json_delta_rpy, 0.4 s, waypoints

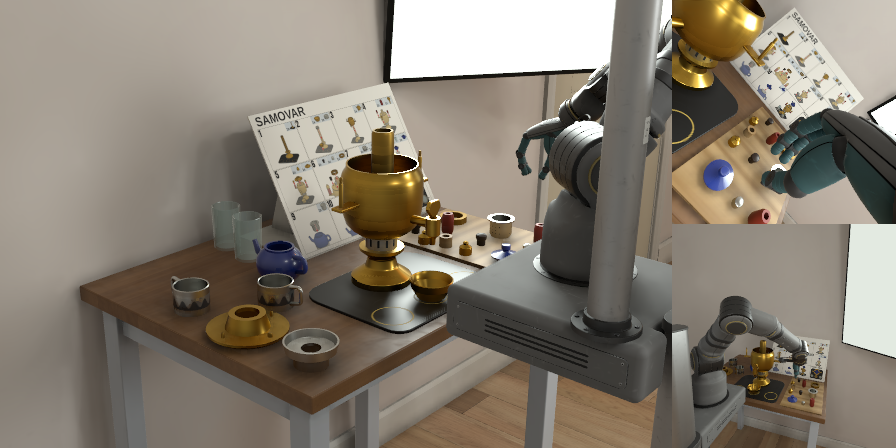R 332 -294 192, 11 1 -99, 99 10 11, 19, tips 13 24 105, 20 55 105, 6 55 106. Base. Camera -581 1220 730, 64 -68 -35, -73 -68 -1

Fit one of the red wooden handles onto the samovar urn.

{"arm": {"position": {"x": 35.0, "y": -94.3, "z": -119.0}, "rotation": {"roll": -0.2, "pitch": 6.3, "yaw": -3.1}, "grip": 0.48, "thumb": {"thumb_x": 0.0, "thumb_y": -10.3, "thumb_z": 0.0}, "index": {"index_x": 0.0, "index_y": 10.1, "index_z": 0.0}, "middle": {"middle_x": 0.0, "middle_y": 10.1, "middle_z": 0.0}}, "base": {"forward": 0.0, "left": -0.1, "turn_left": 0.0}}
